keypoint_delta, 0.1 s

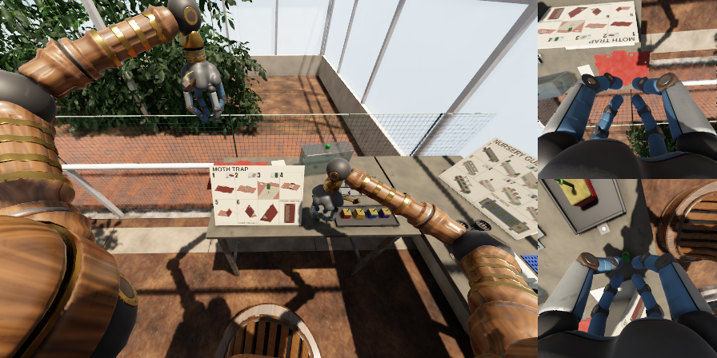R 243 724 446, 0 100 0, -91 0 -42, 30, tips 0 -25 179, 25 0 179, 0 25 178, -25 0 179. L -221 340 638, 0 100 0, -74 0 -67, 31, tips 0 25 179, 25 0 179, 0 -25 179, -25 0 179. Base. Camera 1630, 0 74 67, 100 0 0

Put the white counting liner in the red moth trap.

R500503500503499502495499498t500501499i500500500m500500500r501500500 L500500500503501504496501498t500499499i500500500m500500500r500500500 B500500500
